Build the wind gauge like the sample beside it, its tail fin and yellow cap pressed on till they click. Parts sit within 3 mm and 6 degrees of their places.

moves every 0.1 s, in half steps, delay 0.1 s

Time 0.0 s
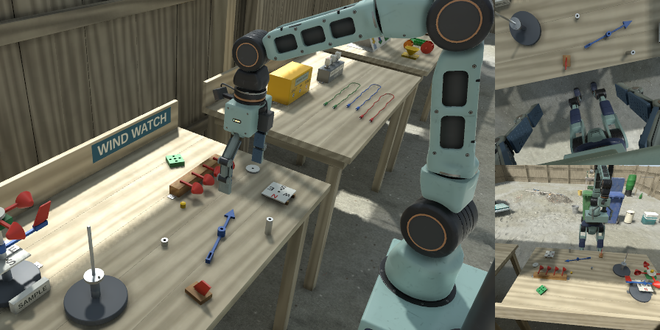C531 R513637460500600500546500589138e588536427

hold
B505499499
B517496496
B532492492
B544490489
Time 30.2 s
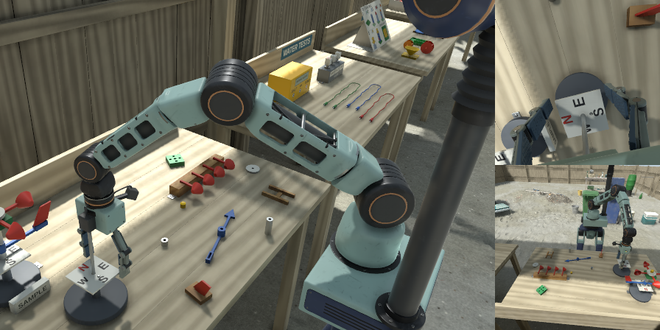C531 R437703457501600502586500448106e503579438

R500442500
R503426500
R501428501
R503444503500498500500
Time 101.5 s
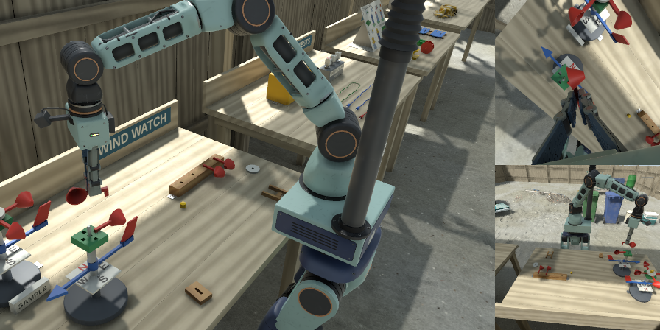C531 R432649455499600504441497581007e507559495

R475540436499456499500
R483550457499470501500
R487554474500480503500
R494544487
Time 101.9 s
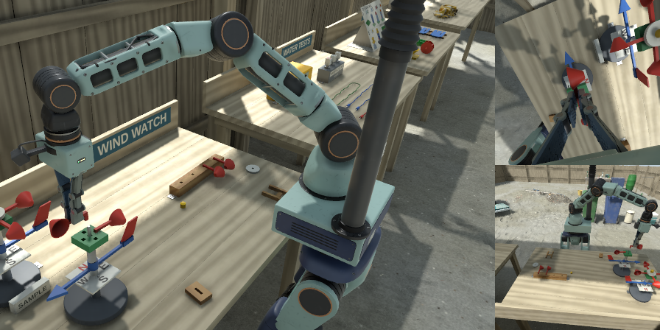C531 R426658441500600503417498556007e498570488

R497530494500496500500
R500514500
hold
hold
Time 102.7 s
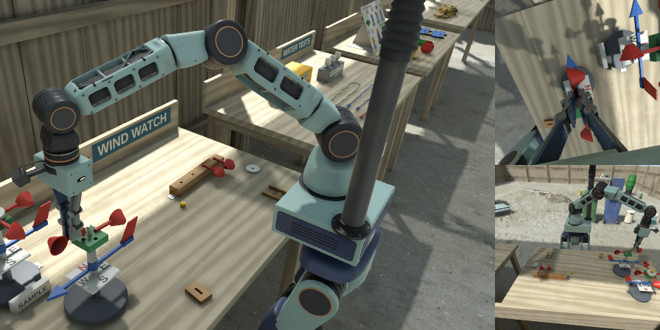C531 R426666439499600503414497552007e496573487

R501514499
R500508500
hold
hold
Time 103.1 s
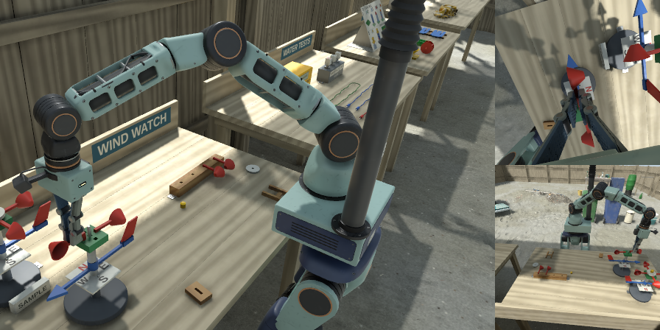C531 R426668439499600503414497551007e495574486

hold
R500506500
R500512500
R500514500
R500512500
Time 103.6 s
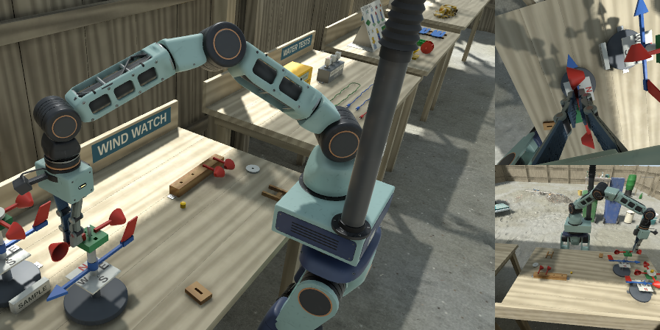C531 R426669439499600503414497551007e495575486

hold
hold
hold
R500500500500500500521
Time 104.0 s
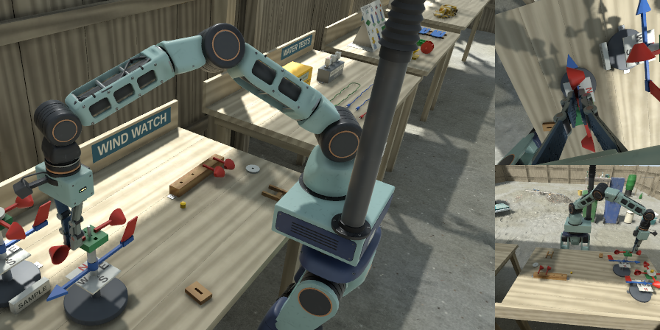C531 R426671439499600503414497551007e495575486

hold
hold
hold
hold
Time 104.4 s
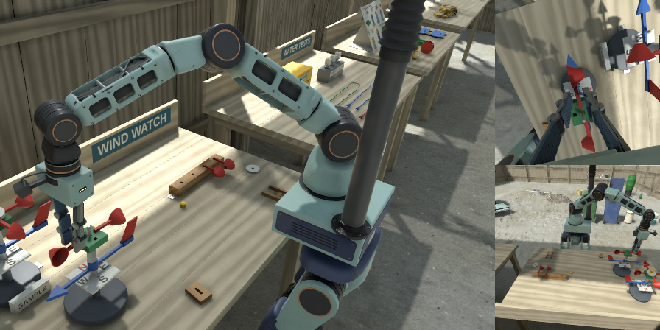C531 R426671439499600503414497551028e495575486

hold
R500492500
R500478500
R503462506500502500500
R506452513500508500500
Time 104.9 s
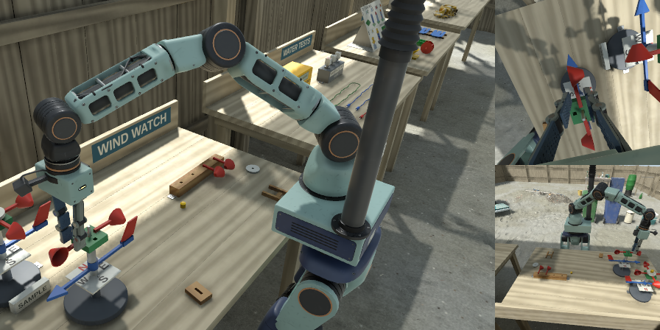C531 R426669439499600503414497551028e495574486

R514452531499518501500
R523460552499530501500
R532470578499546501500
R540482599499562501500
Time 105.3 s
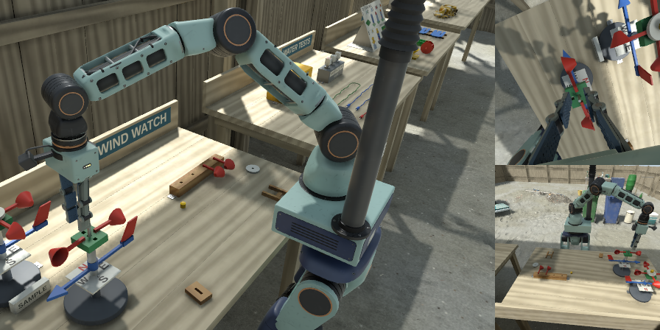C531 R429659446498600503422497562028e501566491

R546492615499578501500e558442550
R547500616499586501500e559450542
R546508612499590501506e555458529
R545512610499594501500
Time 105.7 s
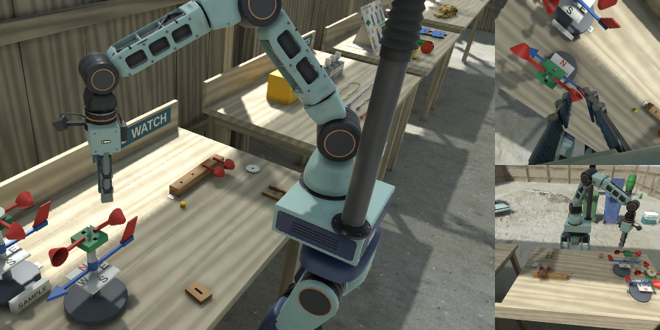C531 R438657469498600502467497594028e514553501

R542516604499594501510
R540518601499594501500
R538520597499594501507
R539520594500592503500
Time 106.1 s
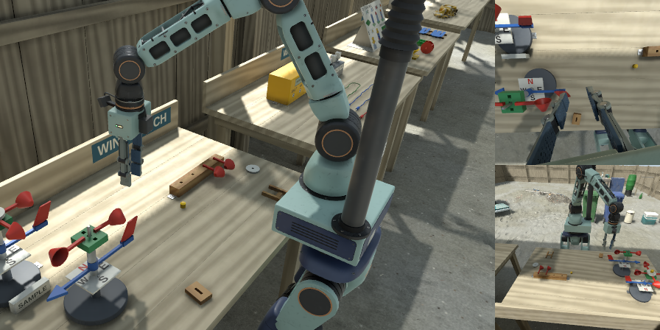C531 R448660493498600502538499593040e524546505

R539522591500592503506
R539522591497592503500
R536524591497592503503
R536526588499592501500
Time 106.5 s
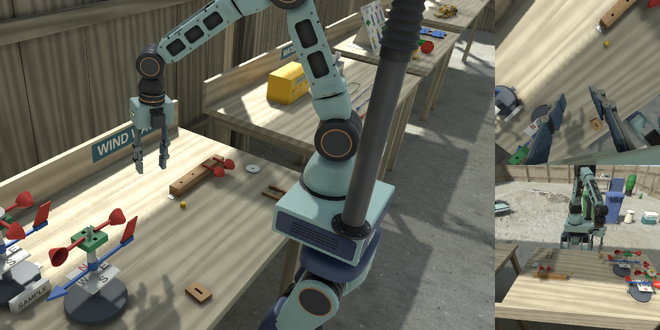C531 R456665514497600502590501545051e530544507

R536526588499592501500
R536526591498592504500
R539530591498592504500
R539532591499592501500
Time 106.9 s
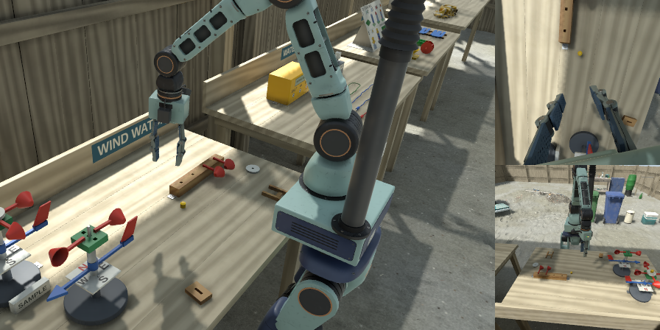C531 R464671534497600502597503475054e530544510

R537534593499590501500
R537536596497590503500
R540538599497592503500
R541542603497592503500
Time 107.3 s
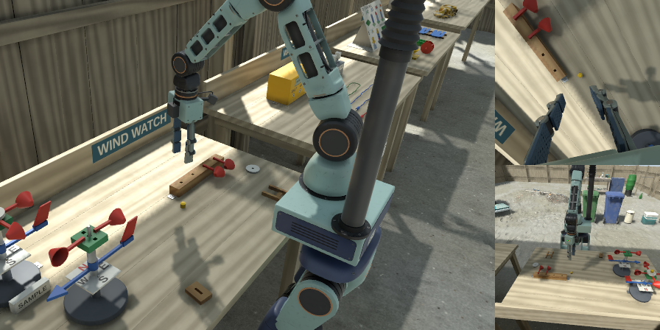C531 R472678554497600502557503418054e526547516

R542546604500590503500e476534551
R546552609500588503500
R544554603497578503500
R537554593499564501500
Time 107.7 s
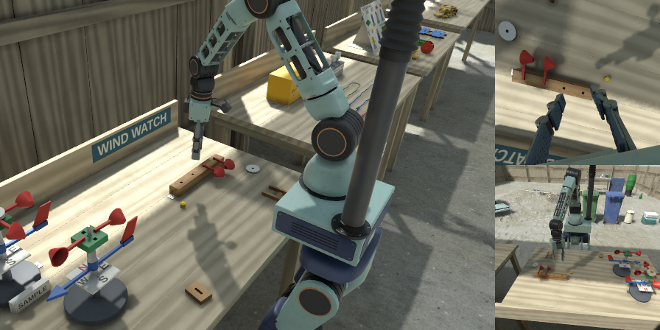C531 R482689578497600502490502401054e520555528

R531556580500550503500
R524552559501534501500
R516542539501522501500
R507532520501510501500
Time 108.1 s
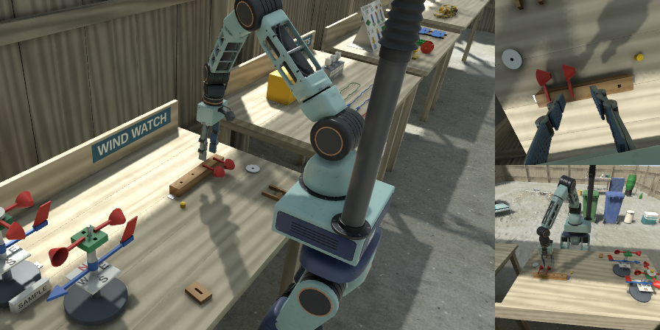C531 R489701595497600501452500412054e516566540

R504520507
R500508503501500499500
hold
R499500499
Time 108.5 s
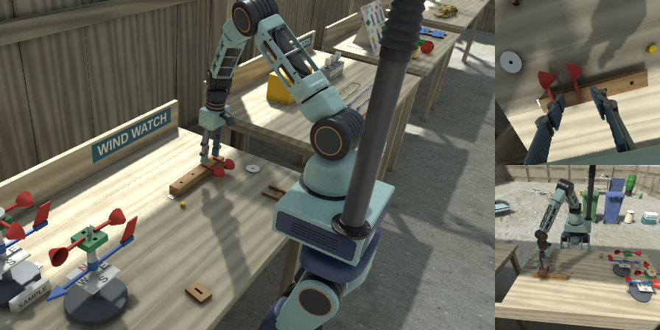C531 R490706598496600502448500415054e515570543

hold
hold
R504512499500500500497
R509524498500498500473
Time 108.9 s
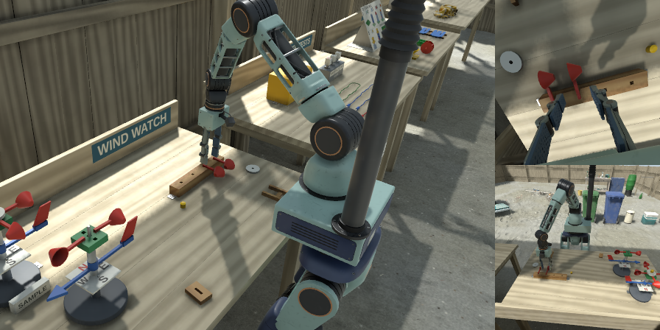C531 R490706598497600502448500415054e514570543

R507536499
R501538499501498501478
R499530499
R500518500
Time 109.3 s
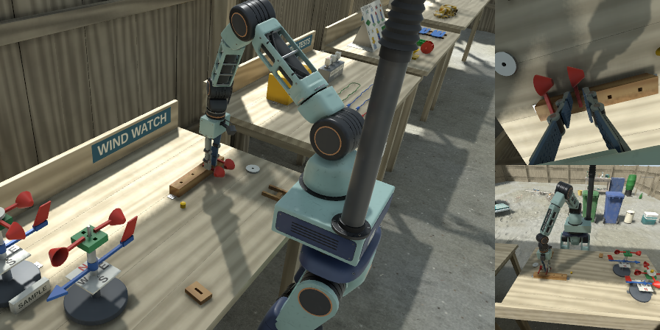C531 R491714598496600502449500414025e514573546

R500508500
hold
hold
R500500500500500500476
hold
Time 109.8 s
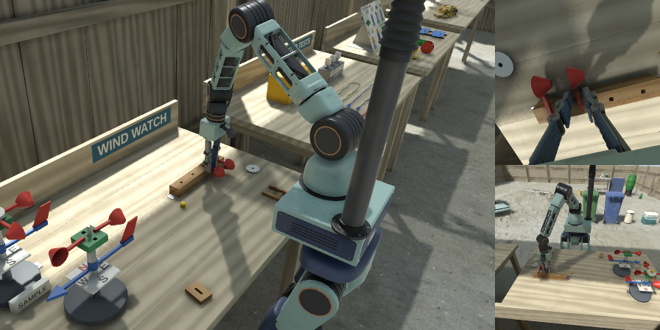C531 R491715598496600503449500414025e513575547

hold
hold
hold
hold
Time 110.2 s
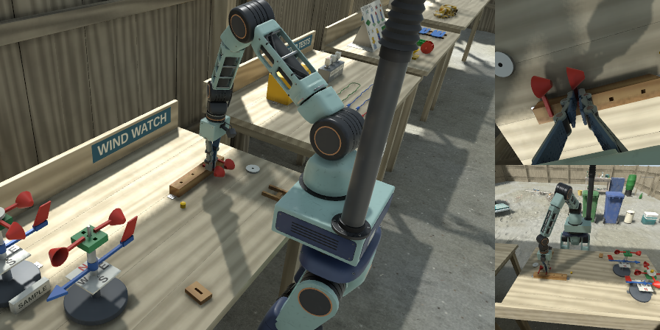C531 R491715598496600503449500414007e513575547

hold
hold
R500488500
R500472500
R497456497500498500500
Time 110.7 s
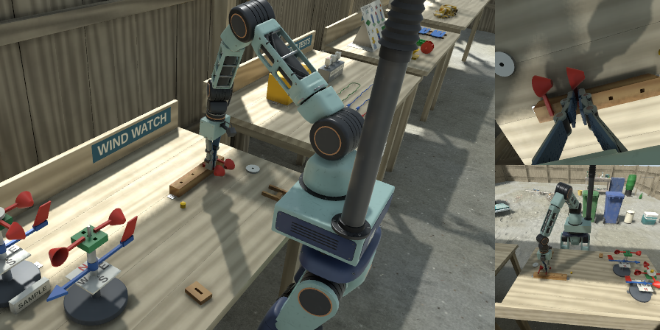C531 R491712598496600503449500414007e514573546

R492446491500496500500
R479438473499488499500
R460436455499476499500
R444436437500464497500
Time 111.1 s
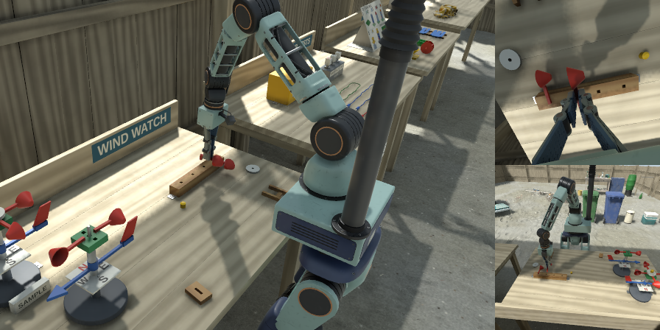C531 R488701594496600502455500411007e515567540

R436440423502454496500
R430446415502444496500e507466445
R429452411500438497500
R427456407500432497500
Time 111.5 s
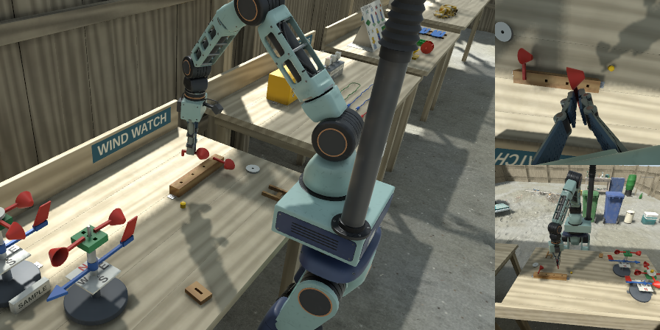C531 R473688576497600502492502400007e516558527

R433462404500430497500
R435464403500428497500
R435466400500424497500
R438468397500422497500
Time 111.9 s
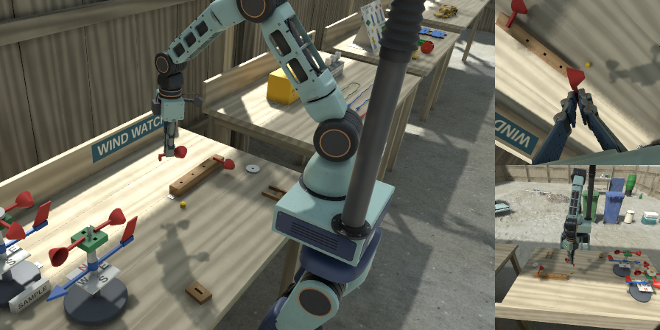C531 R458679555499600502545503411007e517554517

R441472395500420497500
R442472393500420497500
R444474392499418496500
R448476391497418497500
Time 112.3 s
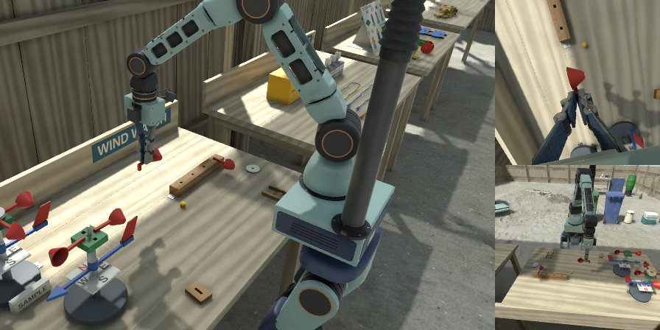C531 R445673532500600502589501454007e516553510

R451478388499420499500
R454478388499424499500
R457480386497424497500
R460482383497426497500
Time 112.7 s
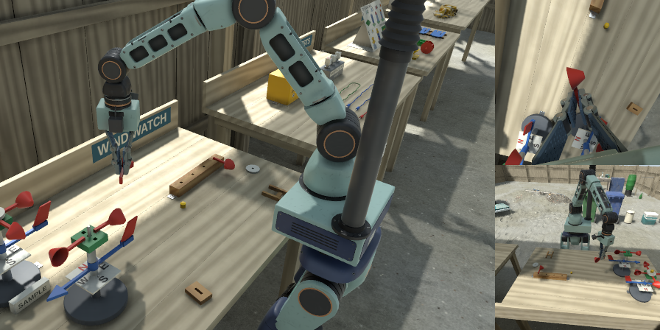C531 R435668506501600502599499514007e512555505

R464484385499432499500
R466484383499436499500e472526474
R468488383499440499500
R474492389497448500500
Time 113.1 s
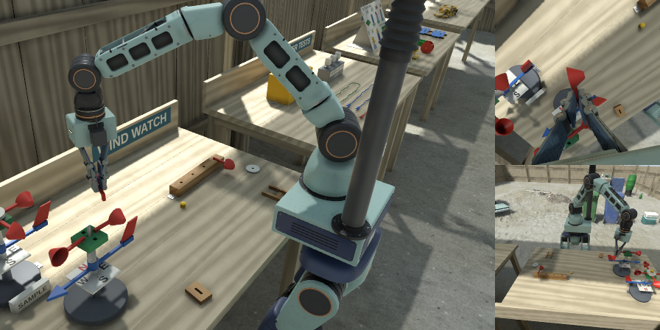C531 R427664481503600502579497562007e506560498

R478494394497456500500
R482498411499466499500
R487502428499474499500
R493506456497486500500
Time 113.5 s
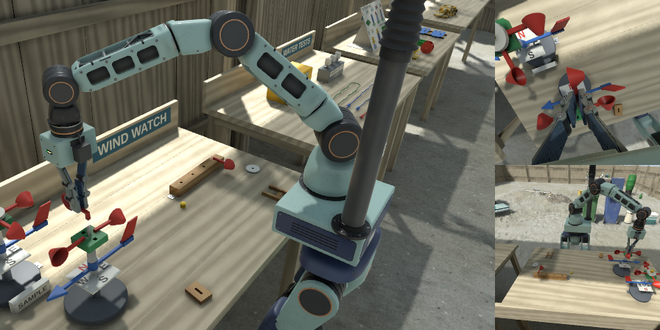C531 R423663459503600502556497583007e500568490

R496508474499494501500
R498506489499498501500
hold
R499500501500500500500
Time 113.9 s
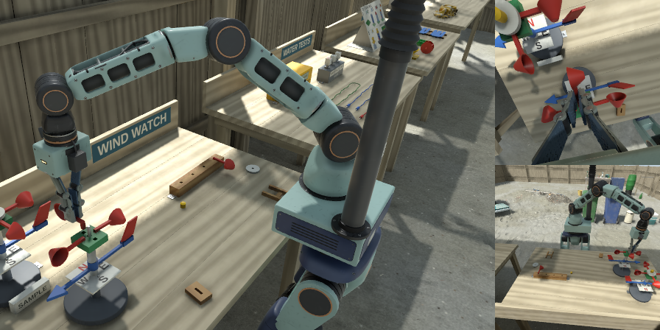C531 R422665454503600501551498586007e498571486

hold
R500500500
R501500501
R501506501
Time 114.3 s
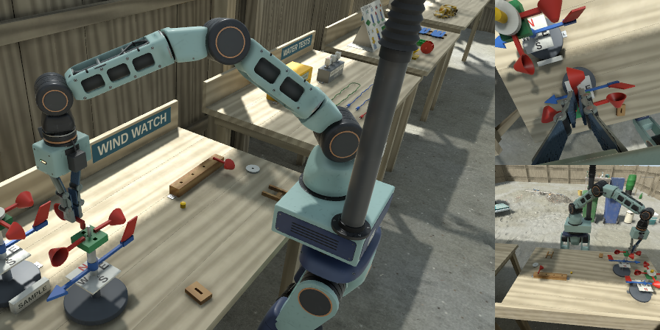C531 R422665454503600501551498586007e498571486

R500514503
R499518501
R499516501
R500510500
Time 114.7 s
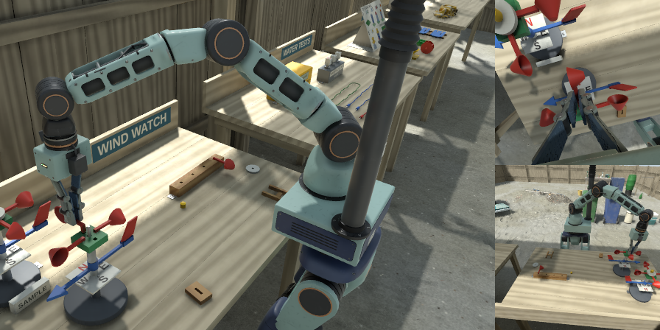C531 R422667454503600501551498586007e497571487

hold
hold
hold
R500506500
R500512500
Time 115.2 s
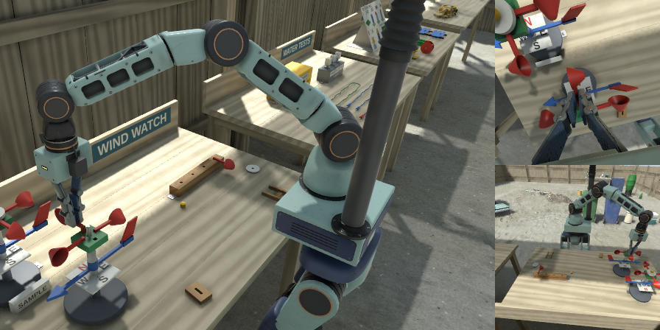C531 R422668454503600501551498586007e497572486

R500514500
R500512500
hold
hold
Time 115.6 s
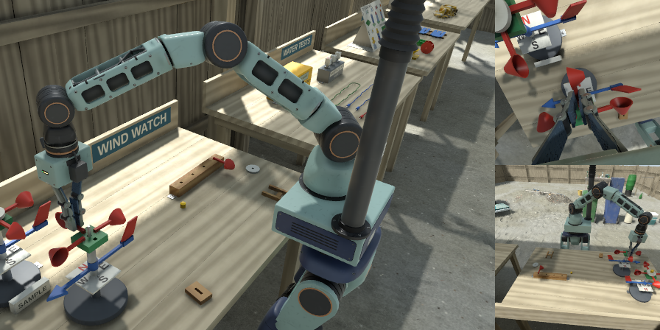C531 R422671454503600501551498586007e496573486

hold
hold
R500500500500500500521
hold
hold
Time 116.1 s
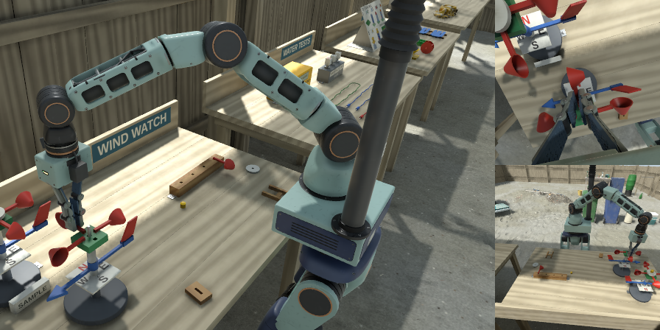C531 R422671454503600501551498586009e496573486

hold
hold
hold
R500498500
R500486500
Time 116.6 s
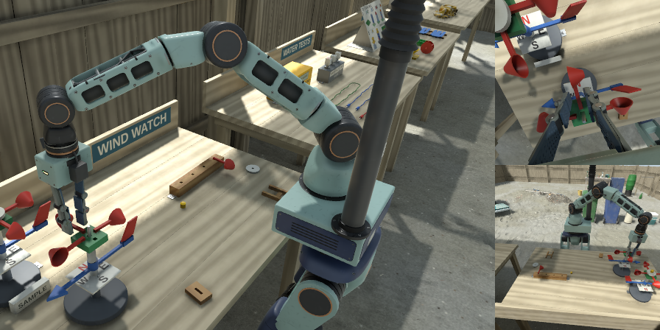C531 R422671454503600501551498586028e496573486

R501472501
R505464509500502500500
R510464520500506500500
R520468544500516500500
